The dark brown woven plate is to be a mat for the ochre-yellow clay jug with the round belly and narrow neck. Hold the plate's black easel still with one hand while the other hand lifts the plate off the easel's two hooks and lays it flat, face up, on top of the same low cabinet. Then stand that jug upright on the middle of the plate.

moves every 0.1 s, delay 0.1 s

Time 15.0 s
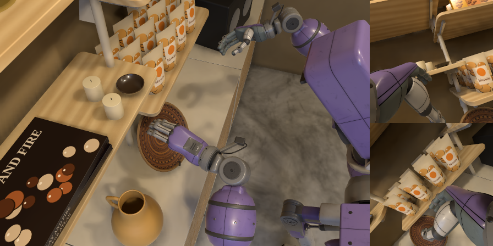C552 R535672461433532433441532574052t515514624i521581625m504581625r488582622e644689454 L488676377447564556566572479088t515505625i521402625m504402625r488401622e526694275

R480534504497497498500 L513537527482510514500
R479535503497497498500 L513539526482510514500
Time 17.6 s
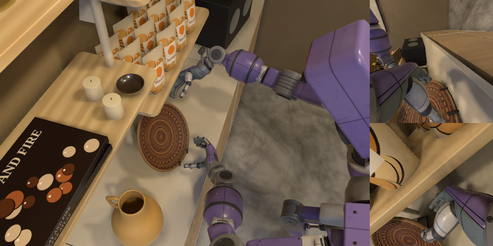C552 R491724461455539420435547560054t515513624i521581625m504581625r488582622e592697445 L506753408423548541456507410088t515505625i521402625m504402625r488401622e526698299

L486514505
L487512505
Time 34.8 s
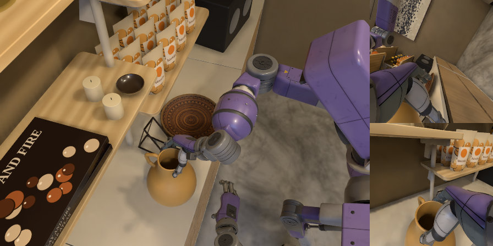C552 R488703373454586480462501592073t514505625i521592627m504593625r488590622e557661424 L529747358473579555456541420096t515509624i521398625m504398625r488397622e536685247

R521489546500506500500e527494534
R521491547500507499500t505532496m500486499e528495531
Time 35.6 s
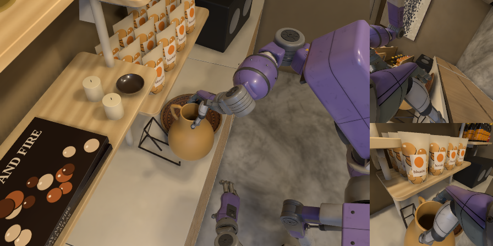C552 R505699415451587491484501599073t516505625i521593627m503593625r488590622e582658450 L529747358473579555456541420096t515509624i521398625m504398625r488397622e536685247

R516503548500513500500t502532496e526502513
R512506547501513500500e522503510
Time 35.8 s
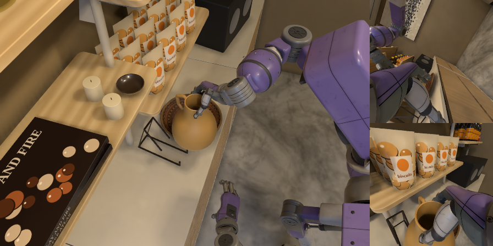C552 R509699426450587496493501600073t516505625i521593627m503593625r488590622e589658454 L529747358473579555456541420096t515509624i521398625m504398625r488397622e536685247

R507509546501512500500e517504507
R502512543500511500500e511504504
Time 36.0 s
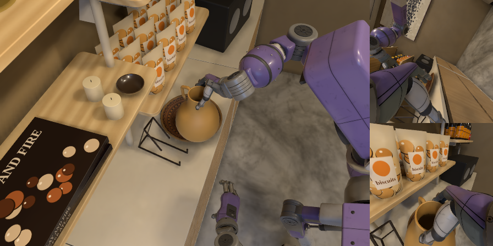C552 R511701437450586501503501600073t515505625i521593627m503593625r488590622e594659456 L529747358473579555456541420096t515509624i521398625m504398625r488397622e536685247

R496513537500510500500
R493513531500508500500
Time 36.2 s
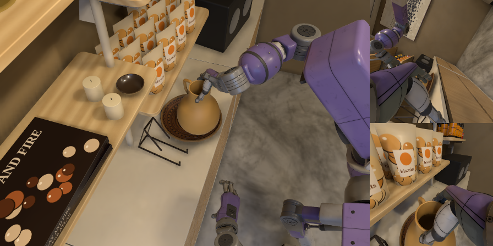C552 R512704447450587505511501599073t515505625i521593627m503593625r488590622e597660458 L529747358473579555456541420096t515509624i521398625m504398625r488397622e536685247

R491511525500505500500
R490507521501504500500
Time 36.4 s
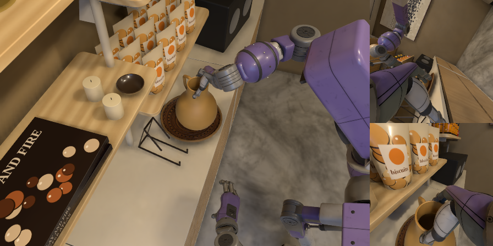C552 R510707454451587508518501598073t515505625i521593627m503593625r488590622e597661457 L529747358473579555456541420096t515509624i521398625m504398625r488397622e536685247

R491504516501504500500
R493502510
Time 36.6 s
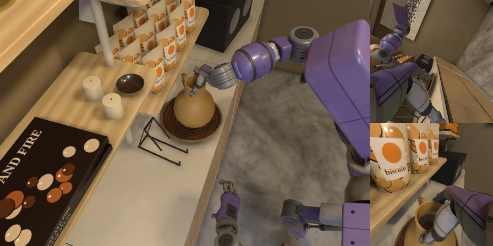C552 R508710459451587510521501598073t515505625i521593627m503593625r488590622e595662457 L529747358473579555456541420096t515509624i521398625m504398625r488397622e536685247

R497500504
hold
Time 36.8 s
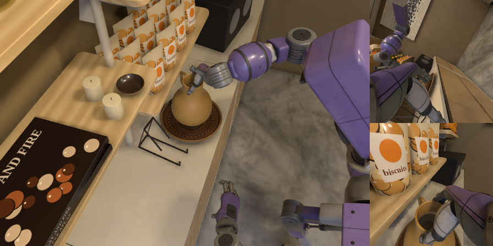C552 R506711462452587511523501597073t515505625i520593627m503593625r488590622e594663456 L529747358473579555456541420096t515509624i521398625m504398625r488397622e536685247

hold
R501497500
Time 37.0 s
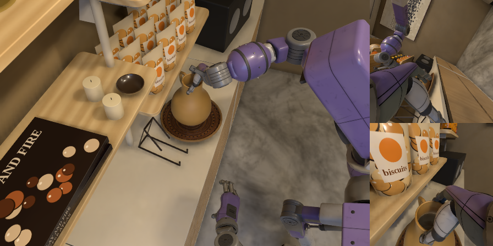C552 R506711462452587511523501597073t515505625i521593627m503593625r488590622e594663456 L529747358473579555456541420096t515509624i521398625m504398625r488397622e536685247

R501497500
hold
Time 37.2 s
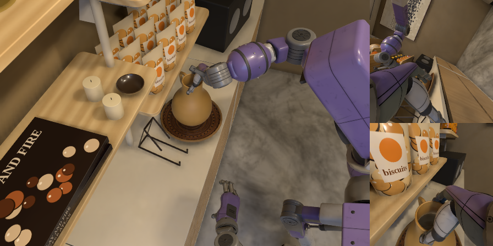C552 R506711462452587511522501597073t515505625i521593627m503593625r488590622e594663456 L529747358473579555456541420096t515509624i521398625m504398625r488397622e536685247

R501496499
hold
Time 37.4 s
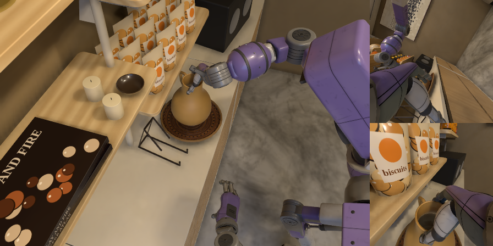C552 R506711462451587511523501597073t515505625i521592627m503593625r488590622e594663456 L529747358473579555456541420096t515509624i521398625m504398625r488397622e536685247

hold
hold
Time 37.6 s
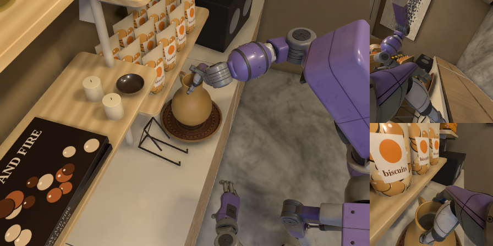C552 R506711462451587511523501597073t515505625i521592627m503593625r488590622e594663456 L529747358473579555456541420096t515509624i521398625m504398625r488397622e536685247

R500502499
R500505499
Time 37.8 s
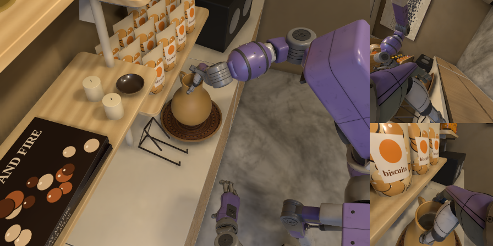C552 R506711462451587511523501597073t515505625i521592627m503593625r488590622e594663456 L529747358473579555456541420096t515509624i521398625m504398625r488397622e536685247

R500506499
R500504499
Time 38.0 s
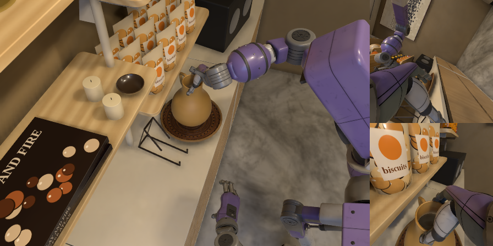C552 R506712462451587511522501597073t515505625i521592627m503593625r488590622e594664456 L529747358473579555456541420096t515509624i521398625m504398625r488397622e536685247

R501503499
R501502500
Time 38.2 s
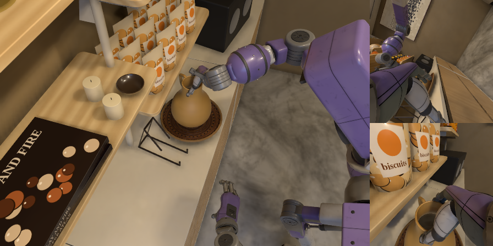C552 R505714462451587511522501597073t515505625i521592627m503593625r488590622e593664456 L529747358473579555456541420096t515509624i521398625m504398625r488397622e536685247

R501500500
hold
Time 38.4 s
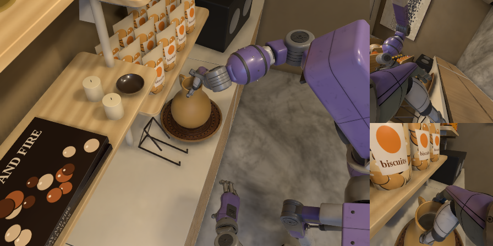C552 R506715462451587511522501597073t515505625i521593627m503593625r488590622e593665456 L529747358473579555456541420096t515509624i521398625m504398625r488397622e536685247

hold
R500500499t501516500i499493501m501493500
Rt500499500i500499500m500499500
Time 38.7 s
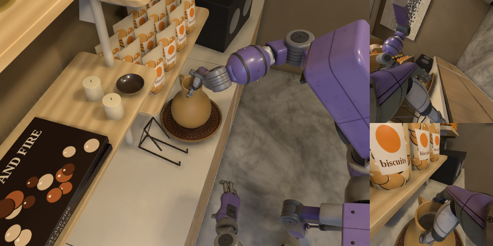C552 R506715462451587511523501597073t515505625i521593627m503593625r488590622e593665456 L529747358473579555456541420096t515509624i521398625m504398625r488397622e536685247

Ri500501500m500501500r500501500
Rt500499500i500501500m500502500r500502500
